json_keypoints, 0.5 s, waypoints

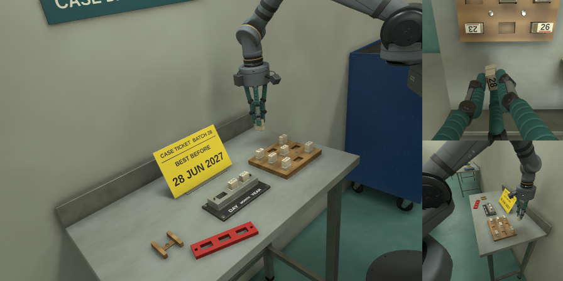R 592 -131 104, -1 0 -100, -4 100 0, 18. Base. Camera 539 874 529, 21 -88 -43, -98 -16 -15
{"arm": {"points": [592.6, -131.0, 224.1, 592.8, -150.4, 104.2, 591.3, -112.3, 104.1]}, "base": [0.0, 0.0, 0.000]}

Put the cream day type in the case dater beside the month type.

{"arm": {"points": [631.9, 3.7, 224.7, 622.3, -7.7, 104.8, 640.5, 15.3, 104.7]}, "base": [-0.1, -0.1, 0.000]}
